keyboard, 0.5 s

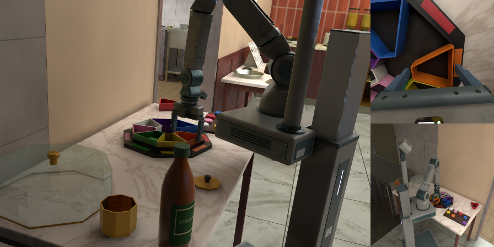R 44 487 1364, 0 100 -1, 82 0 -57, 107. Base. Camera 541, 3 31 95, 100 -8 0

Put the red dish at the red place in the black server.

> a6 r25 w30 q2 z3
